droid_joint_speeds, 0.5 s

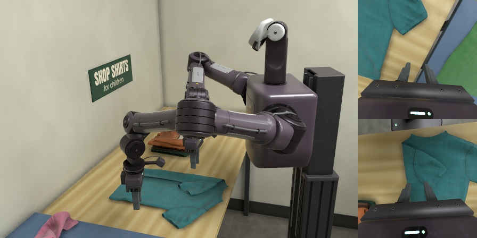R joints 112 39 -110 134 -74 7 20, 330 -124 877, 0 0 -100, 29 96 0, 35. L joints 114 29 -122 92 -69 20 -28, 528 159 883, 0 0 -100, -3 100 0, 37. Torso joints 651. Base. Camera 334 1140 1539, 4 -94 -35, -100 -3 -4

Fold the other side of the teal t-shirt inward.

[0.00, 0.03, 0.00, 0.02, -0.01, 0.00, 0.02, 0.69, 0.00, 0.00, 0.00, 0.00, 0.00, 0.00, 0.00, 0.67, 0.000, -0.002, -0.003, 0.031]
